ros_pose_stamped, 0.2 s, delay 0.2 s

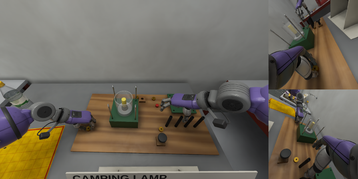R 416 -174 868, 3 5 -100, 57 82 6, 87, tips 15 -4 124, 24 98 126, 6 98 126, -10 40 66. L 401 236 756, 0 0 -100, -34 94 0, 15, tips 14 -27 124, 24 -59 125, 5 -56 126, -10 -43 56. Base. Head 0 47. Camera 174 0 1287, 68 0 -73, 0 -100 0
right_pose: {position: {x: 0.4163, y: -0.1737, z: 0.8684}, orientation: {x: 0.301, y: 0.953, z: 0.029, w: 0.008}}
right_gripper: {position: 0.0869}
right_thumb: {thumb_x: 0.0151, thumb_y: -0.0039, thumb_z: 0.1242}
right_index: {index_x: 0.0238, index_y: 0.0978, index_z: 0.1257}
right_middle: {middle_x: 0.0060, middle_y: 0.0982, middle_z: 0.1256}
right_ring: {ring_x: -0.0099, ring_y: 0.0403, ring_z: 0.0659}
left_pose: {position: {x: 0.4014, y: 0.2361, z: 0.7556}, orientation: {x: -0.173, y: 0.985, z: 0.000, w: 0.002}}
left_gripper: {position: 0.0149}
left_thumb: {thumb_x: 0.0140, thumb_y: -0.0274, thumb_z: 0.1245}
left_index: {index_x: 0.0239, index_y: -0.0589, index_z: 0.1254}
left_middle: {middle_x: 0.0053, middle_y: -0.0559, middle_z: 0.1258}
left_ring: {ring_x: -0.0099, ring_y: -0.0432, ring_z: 0.0561}
base: {forward: 0.0000, left: 0.0000, turn_left: 0.000}
head: {pan: 0.002, tilt: 0.820}

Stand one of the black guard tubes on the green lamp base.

right_pose: {position: {x: 0.4164, y: -0.1735, z: 0.8646}, orientation: {x: 0.301, y: 0.953, z: 0.028, w: 0.008}}
right_gripper: {position: 0.0649}
right_thumb: {thumb_x: 0.0152, thumb_y: 0.0088, thumb_z: 0.1243}
right_index: {index_x: 0.0238, index_y: 0.0872, index_z: 0.1257}
right_middle: {middle_x: 0.0060, middle_y: 0.0866, middle_z: 0.1256}
right_ring: {ring_x: -0.0099, ring_y: 0.0402, ring_z: 0.0660}
left_pose: {position: {x: 0.4015, y: 0.2363, z: 0.7558}, orientation: {x: -0.173, y: 0.985, z: 0.000, w: 0.002}}
left_gripper: {position: 0.0003}
left_thumb: {thumb_x: 0.0170, thumb_y: -0.0467, thumb_z: 0.1185}
left_index: {index_x: 0.0217, index_y: -0.0479, index_z: 0.1215}
left_middle: {middle_x: 0.0052, middle_y: -0.0487, middle_z: 0.1227}
left_ring: {ring_x: -0.0098, ring_y: -0.0428, ring_z: 0.0561}
